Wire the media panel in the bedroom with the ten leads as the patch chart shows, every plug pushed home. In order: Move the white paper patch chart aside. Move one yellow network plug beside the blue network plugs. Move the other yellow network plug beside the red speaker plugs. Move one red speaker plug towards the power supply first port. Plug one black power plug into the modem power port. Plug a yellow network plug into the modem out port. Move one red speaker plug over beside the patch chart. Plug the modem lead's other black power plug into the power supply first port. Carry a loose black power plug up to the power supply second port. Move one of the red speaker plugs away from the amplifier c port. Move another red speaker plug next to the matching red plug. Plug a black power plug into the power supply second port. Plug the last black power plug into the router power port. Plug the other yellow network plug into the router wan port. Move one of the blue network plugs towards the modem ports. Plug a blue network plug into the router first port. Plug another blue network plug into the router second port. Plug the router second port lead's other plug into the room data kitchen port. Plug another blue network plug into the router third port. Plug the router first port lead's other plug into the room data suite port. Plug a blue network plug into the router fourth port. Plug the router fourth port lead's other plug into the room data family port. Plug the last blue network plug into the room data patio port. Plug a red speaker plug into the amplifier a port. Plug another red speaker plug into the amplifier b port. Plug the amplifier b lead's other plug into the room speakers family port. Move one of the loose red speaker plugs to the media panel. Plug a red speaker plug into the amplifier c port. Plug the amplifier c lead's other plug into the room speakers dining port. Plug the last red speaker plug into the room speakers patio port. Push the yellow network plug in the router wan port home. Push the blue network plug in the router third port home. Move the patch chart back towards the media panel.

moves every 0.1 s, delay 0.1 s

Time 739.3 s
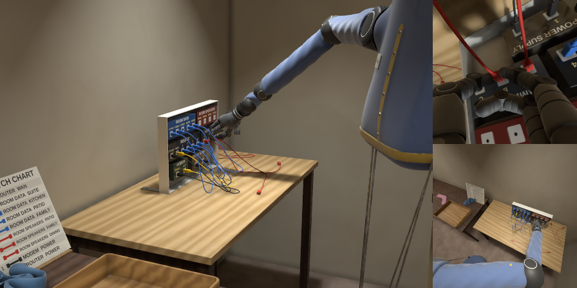C514 R497645889435567536430467436000t500471671i515499669m485475619e626516814

Ri500477483
Rt500516495
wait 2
R499499499
R497499500499499500500
R495499501
R494499501
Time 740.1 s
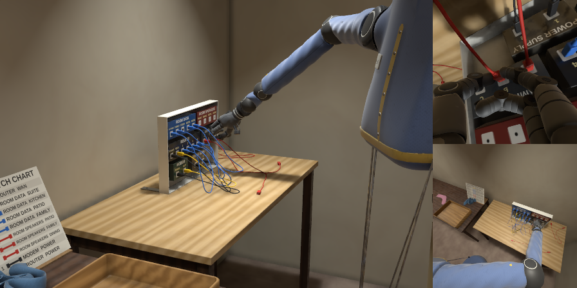C514 R497645889435567536430467436000t500472672i515499669m485475619e626517814

R493499502
R492499502
R492498503
R493499502
R494498501
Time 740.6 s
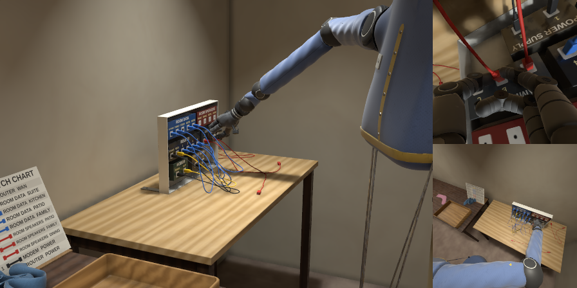C514 R495645890435568535430467436000t500471672i515499669m485475619e625519814

hold
hold
R497499501
R499498500
R500498500
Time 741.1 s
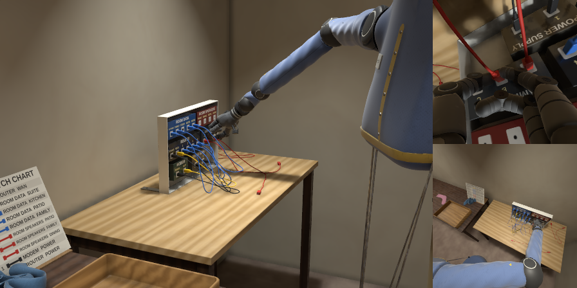C514 R495645890435568535430467436000t500471672i515499669m485475619e625519814

R501499499
hold
hold
R500499499500500501500t500501500i500507505
Rt500500499i500518509
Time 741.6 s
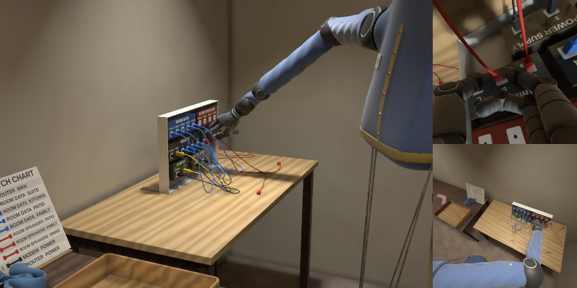C514 R495645890435567535431467436000t500471672i515499669m485475619e625518814

Rt500501500i500524510
Ri500522508
Rt500501500i500510505
Ri500507505
Ri500504505
